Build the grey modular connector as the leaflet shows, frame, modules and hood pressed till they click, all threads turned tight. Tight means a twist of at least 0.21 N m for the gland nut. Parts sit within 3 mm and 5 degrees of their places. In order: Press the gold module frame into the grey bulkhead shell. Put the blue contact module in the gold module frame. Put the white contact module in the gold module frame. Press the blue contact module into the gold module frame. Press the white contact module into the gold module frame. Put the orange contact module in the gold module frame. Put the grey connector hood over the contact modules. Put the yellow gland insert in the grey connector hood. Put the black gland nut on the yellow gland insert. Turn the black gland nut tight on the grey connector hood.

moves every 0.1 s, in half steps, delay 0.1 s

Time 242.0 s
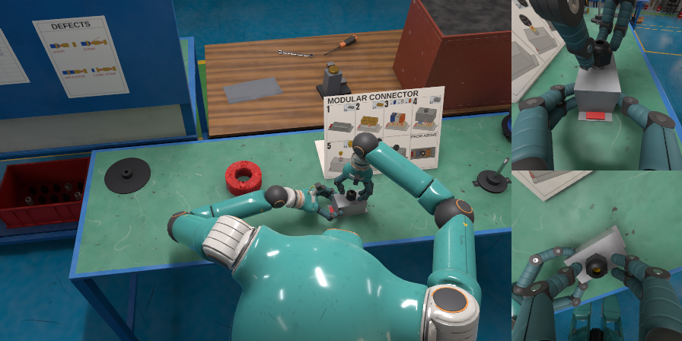C551 R578780455500600500598500481042t500470646i512529646m488529646e628730401 L566793453587547518520501402050t500534645i512467646m488467646e445768417

R500500500500394500500e505482503
R498500499500396500500
R500500498500394500500
R500500500500394500500
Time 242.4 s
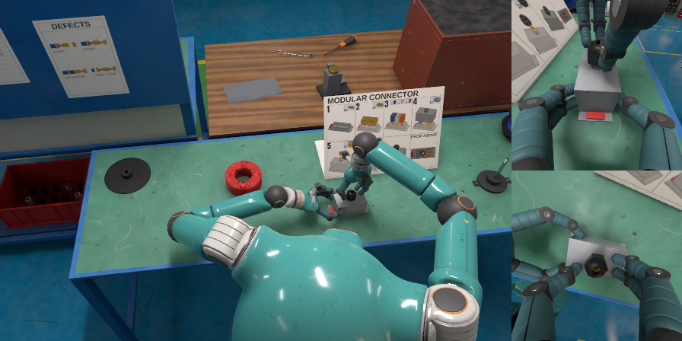C551 R578780455500600500583500555042t500470646i512529646m488529646e629727401 L566793453587547518520501402050t500534645i512467646m488467646e445768417

R500500500502396500500 Li500524493m500522495
R500500500500394500500e502484501 Lt500472492
R500500500500394500500
R500498500500394500500
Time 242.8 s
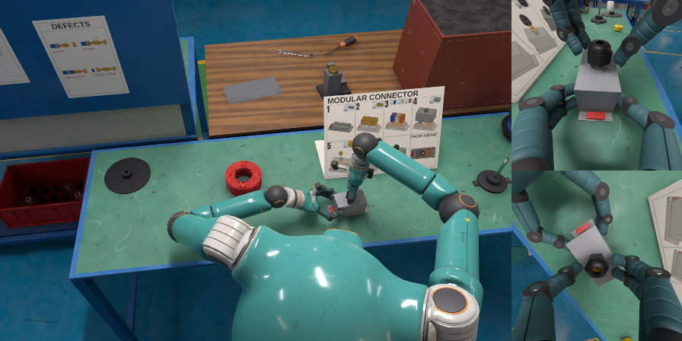C551 R578780455500600500529500596042t500470646i512529646m488529646e629724401 L566793453587547518520501402050t500534645i512467646m488467647e445768417

R500500498500394500500
R500500500500394500500
R500500500500396500500
R500500500500396500500e500486502
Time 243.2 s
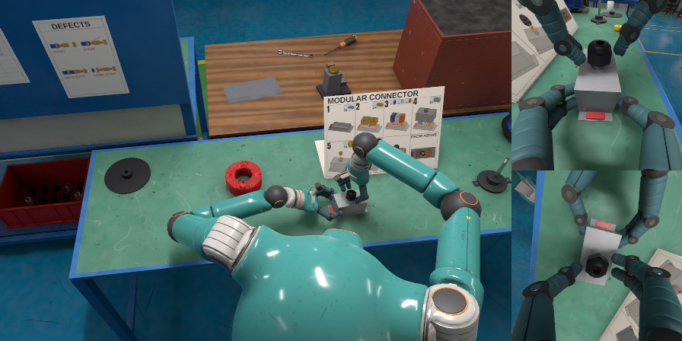C551 R578780455500600500444500583042t500470646i512529646m488529646e629722401 L566793453587547518520501402050t500534645i512467646m488467647e445768417

R500500500500394500500
R500500500500394500500
R500500500500394500500
R500500500502396500500
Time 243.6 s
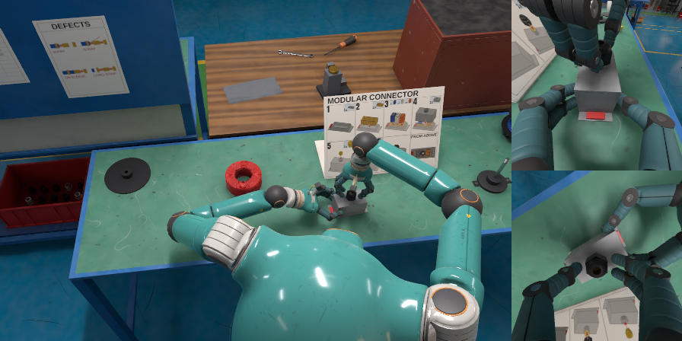C551 R578780455500600499402500518042t500470646i512529646m488529646e630720402 L566793453587547518520501402050t500534645i512467646m488467647e445768417

R500500500502394500500
R500500500500394500500e500488502
R500500500500394500500
R500498500500396500500
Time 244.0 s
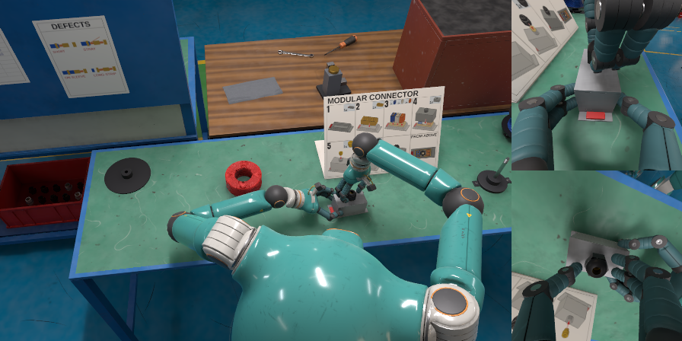C551 R578780455500600500418500443042t500470646i512529646m488529646e630719402 L566793453587547518520501402050t500534645i512467646m488467647e445768417

R500500500500396498500
R500500500500394498500
R500500498500398500500t500504500i500497500m500497500
R500500500500422500500t500505500i500490500m500490500e502492500
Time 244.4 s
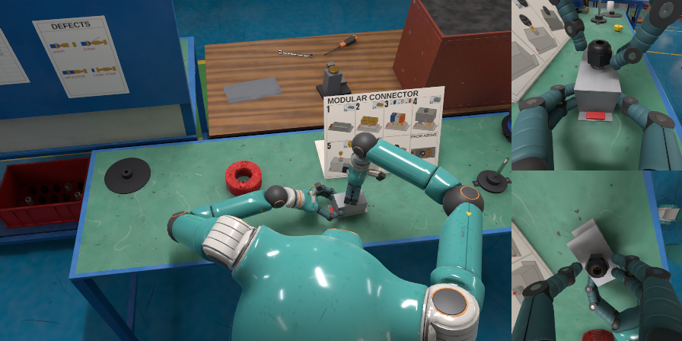C551 R578780455501600500482500402042t500470646i512529646m488529646e630718402 L566793453587547518520501402050t500534645i512467646m488467647e445768417

R500500500500452500500t500505500i500495500
R500500500500476500500t500505500i500495500m500495500
R500500500500494500500t500505500i500496500m500501500
Rt500503499i500497499m500498499
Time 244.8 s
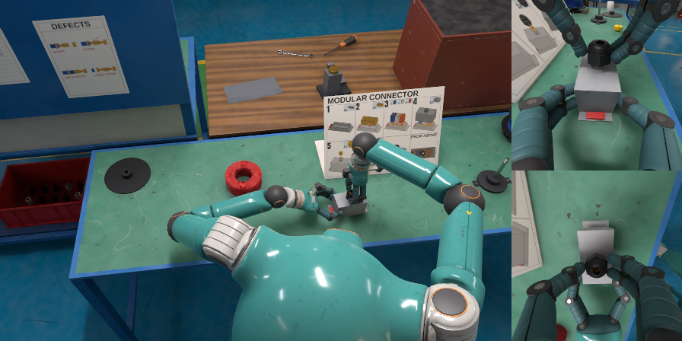C551 R578780455500600500523500403029t500476646i512523647m488522647e630717402 L566793453587547518520501402050t500534645i512467646m488467647e445768417

R500500500500504500500t500507497i500495498m500493498
R500500500500522500500t500505497m500493498
R500500500500546500500t500507497i500494498m500493498
R500498500500572500500t500508497m500493498
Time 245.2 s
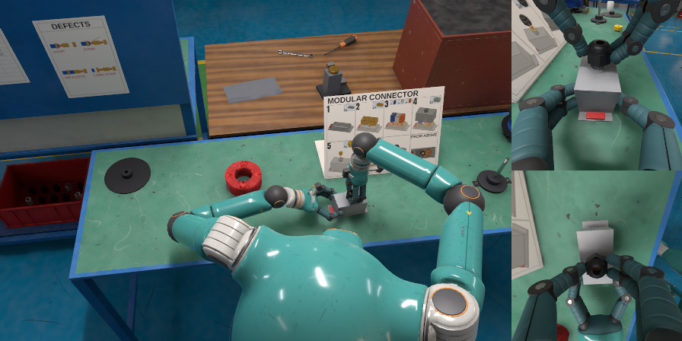C551 R578780455500600500516500401027t500477645i512521646m488521646e630717402 L566793453587547518520501402050t500534645i512467646m488467647e445768417

R500498500500594500500t500509497i500493498m500492498
R500498500500604500500e502500500
R500498500500606500500
R500498500502606500500
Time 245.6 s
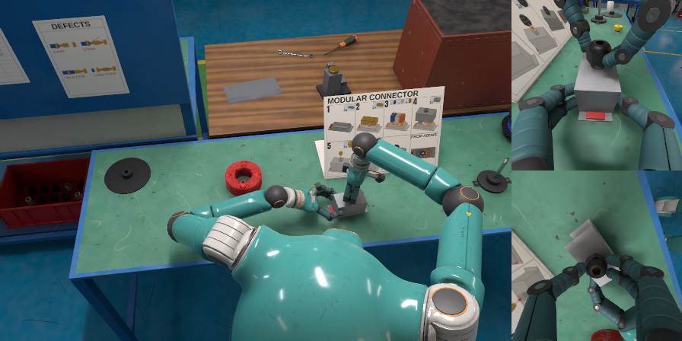C551 R578780455500600499454499411026t500477645i512521646m488521646e630718402 L566793453587547518520501402050t500534645i512467646m488467647e445768417

R500498500502604500500
R500498500500604500500
R500498500500606500500e498502499
R500498500500606500500
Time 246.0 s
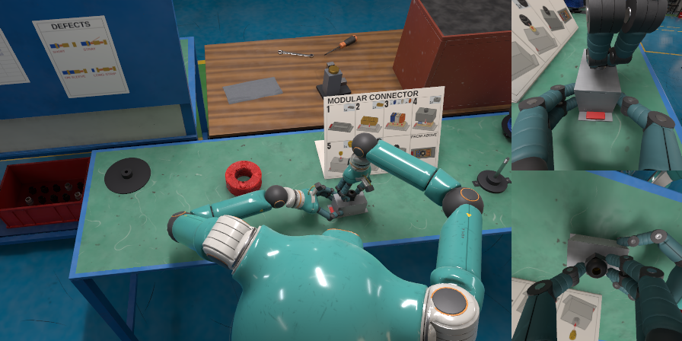C551 R578780455500600500405500469026t500477645i512521646m488521646e630720402 L566793453587547518520501402050t500534645i512467646m488467647e445768417

R500498500500604500500
R500500500500606500500t500511497i500492498m500491498
R500498500500606500500e502504500
R500498500500606500500m500491497
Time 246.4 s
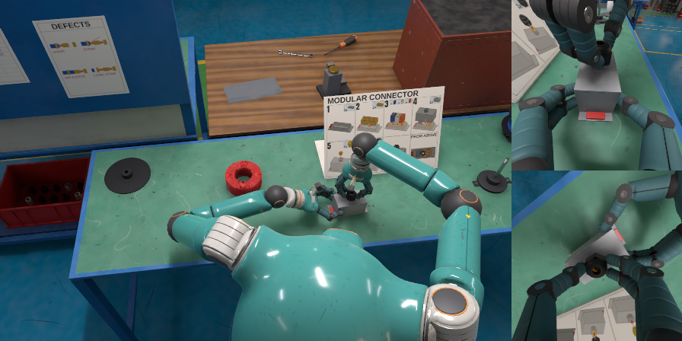C551 R578780455500600500411500546026t500477645i512520646m488521646e629721402 L566793453587547518520501402050t500534645i512467646m488467647e445768417

R500498500500604500500t500512496
R500498500500606500500i500491497m500490497
R500498500500604500500
R500500500500604500500e500504498
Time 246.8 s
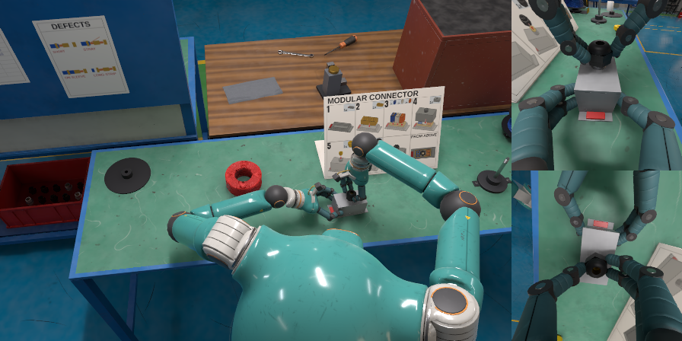C551 R578780455500600500470501595026t500477645i512520646m488520646e629723402 L566793453587547518520501402050t500534645i512467646m488467647e445768417

R500498500500604500500t500513496
R500498500500606500500
R500498500500606500500i500490497
R500498500500604500500t500514495m500489496
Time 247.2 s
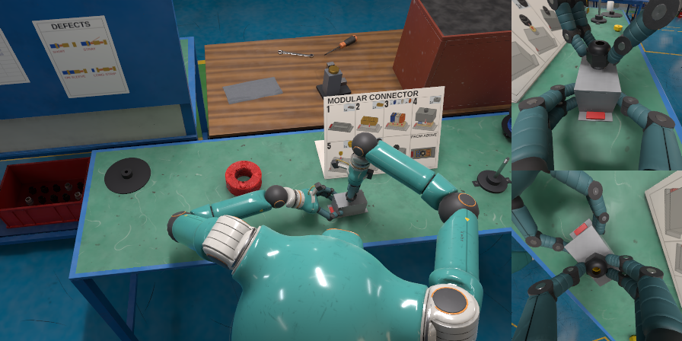C551 R578780455500600499546500589026t500477645i512520646m488520646e629725401 L566793453587547518520501402050t500534645i512467646m488467647e445768417

R500498500502604500500
R500498500502606500500e500508498
R500498500500602500500
R500498500500566500500
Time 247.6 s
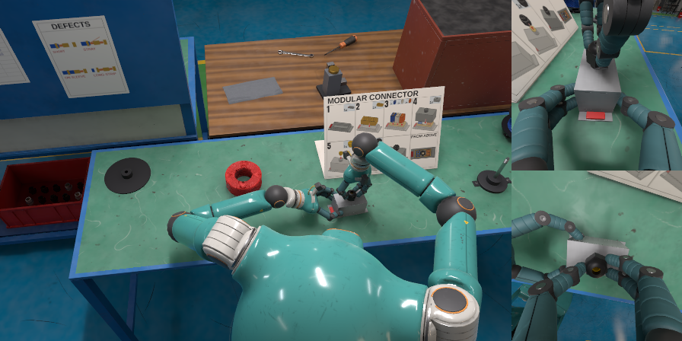C551 R578780455500600500595500530025t500478645i512520646m488520646e628728401 L566793453587547518520501402050t500534645i512467646m488467647e445768417

R498498500500526500500
hold
hold
R500498500500542500500
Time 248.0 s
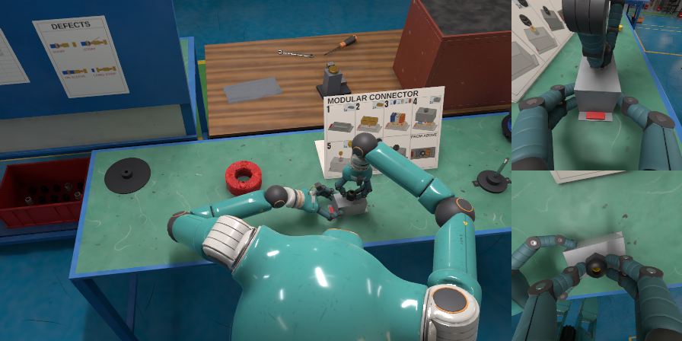C551 R578780455500600499600500501025t500478645i512520646m488520646e628729401 L566793453587547518520501402050t500534645i512467646m488467647e445768417

R500498500500582502500
R500498500500574500500
R500498500500546500500t500510497i500492498m500492498e498500500
R500498502500522500500t500504499i500497499m500497499
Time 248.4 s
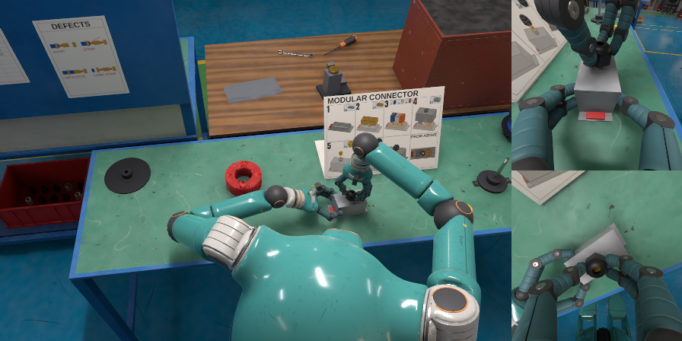C551 R578781455500600499592500460025t500478645i512520646m488520646e627731400 L566793453587547518520501402050t500534645i512467646m488467646e445768417

Rt500499500i500501500m500501500
R500498500500502500500t500498500i500502500m500502500
Rt500497500i500503500m500503500
R500500500t500496500i500504500m500504500
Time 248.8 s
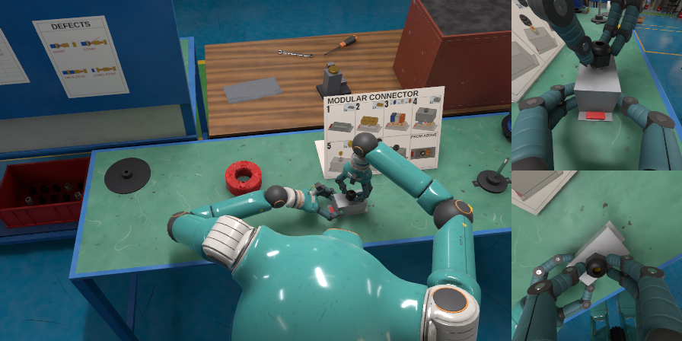C551 R578780455500600499587500451029t500476645i512522646m488522647e627731400 L566793453587547518520501402050t500534645i512467646m488467647e445768417

Rt500495500i500506500m500506500
Lt500473492i500523493m500521495
hold
R500500500500498500500
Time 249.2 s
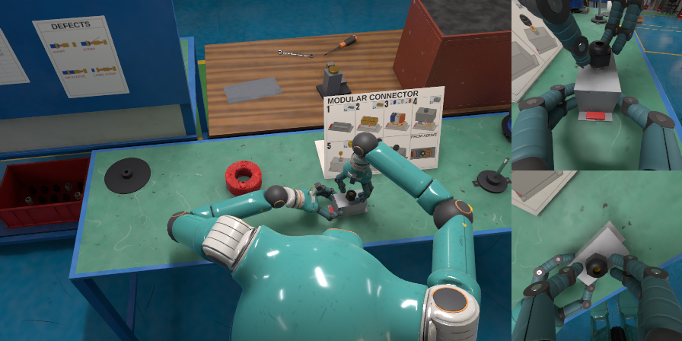C551 R578780455500600499587500451039t500471645i512527647m488528647e627731400 L566793453587547518520501402050t500534645i512467646m488467647e445768417

R500500500500480500500
R500500500500458500500
R500500500502432500500
R500500498502412500500
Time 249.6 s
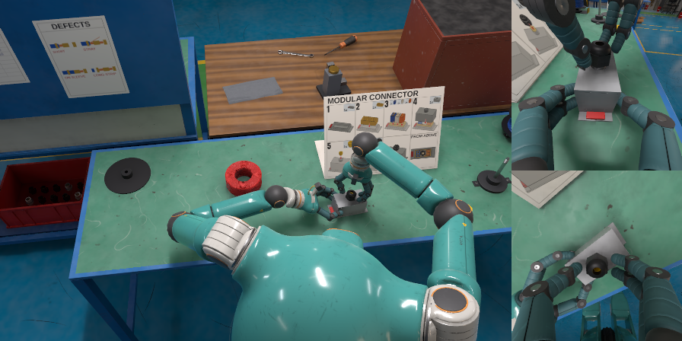C551 R578780456500600499594500465041t500470645i512529647m488529647e627730400 L566793453587547518520501402050t500534645i512467646m488467647e445768417

R500498498500402500500
R500498500500398500500e505480503
R500500500500396500500
R500500500500398498500
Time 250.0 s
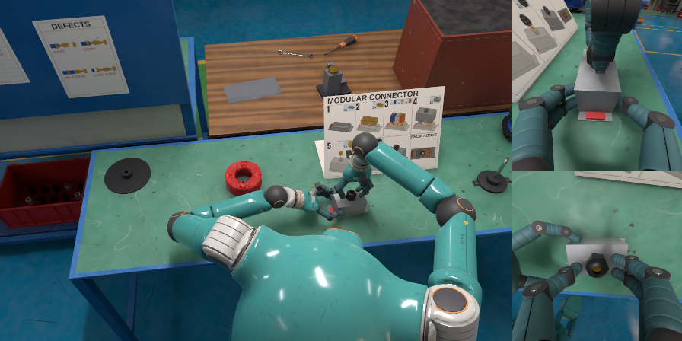C551 R578780455500600500594500535041t500470645i512529647m488529647e628727401 L566793453587547518520501402050t500534645i512467646m488467647e445768417

R500500500500398500500
R500498500500400500500
R502500500500400500500
R500500500500398500500e505484503
